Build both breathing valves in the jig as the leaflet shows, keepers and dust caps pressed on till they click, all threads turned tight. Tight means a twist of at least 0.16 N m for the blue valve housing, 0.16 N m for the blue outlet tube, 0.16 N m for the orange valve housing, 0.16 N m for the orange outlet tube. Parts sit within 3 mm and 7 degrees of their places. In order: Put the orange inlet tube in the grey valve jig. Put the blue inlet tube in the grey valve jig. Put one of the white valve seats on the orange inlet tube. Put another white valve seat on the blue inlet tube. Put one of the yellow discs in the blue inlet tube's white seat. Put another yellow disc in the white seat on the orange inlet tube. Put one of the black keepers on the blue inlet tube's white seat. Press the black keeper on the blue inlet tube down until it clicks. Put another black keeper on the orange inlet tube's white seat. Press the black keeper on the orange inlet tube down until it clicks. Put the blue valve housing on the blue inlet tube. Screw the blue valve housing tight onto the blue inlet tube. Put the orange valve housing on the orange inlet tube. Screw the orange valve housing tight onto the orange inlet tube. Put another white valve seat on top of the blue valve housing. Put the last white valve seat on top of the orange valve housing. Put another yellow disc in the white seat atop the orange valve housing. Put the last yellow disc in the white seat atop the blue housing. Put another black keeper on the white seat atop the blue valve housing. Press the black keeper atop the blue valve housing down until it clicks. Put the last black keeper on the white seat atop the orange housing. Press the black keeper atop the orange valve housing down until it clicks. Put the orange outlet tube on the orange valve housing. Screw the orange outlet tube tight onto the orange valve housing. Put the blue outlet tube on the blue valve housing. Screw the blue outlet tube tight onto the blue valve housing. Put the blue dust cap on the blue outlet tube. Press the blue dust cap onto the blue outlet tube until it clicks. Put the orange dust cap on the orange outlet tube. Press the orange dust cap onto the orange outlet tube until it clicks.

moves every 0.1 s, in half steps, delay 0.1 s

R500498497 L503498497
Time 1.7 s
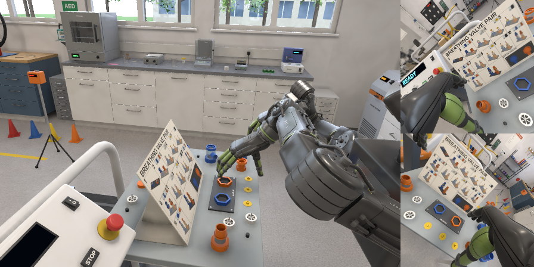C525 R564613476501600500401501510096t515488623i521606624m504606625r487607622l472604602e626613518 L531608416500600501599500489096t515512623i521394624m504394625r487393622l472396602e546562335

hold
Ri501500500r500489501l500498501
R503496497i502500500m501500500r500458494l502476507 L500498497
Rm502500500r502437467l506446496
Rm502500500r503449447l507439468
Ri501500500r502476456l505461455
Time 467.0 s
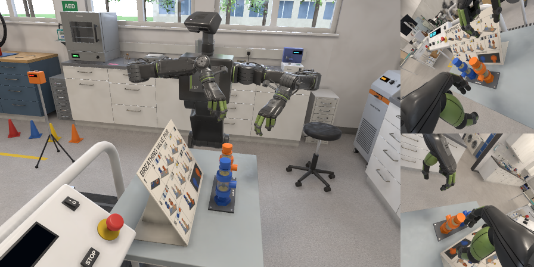C525 R517602509500600500548500412050t515514624i523579625m506579625r490541566l479539559e430565543 L568612500500600500578500563050t515486624i524421625m506421625r490459566l479461559e636576570

done
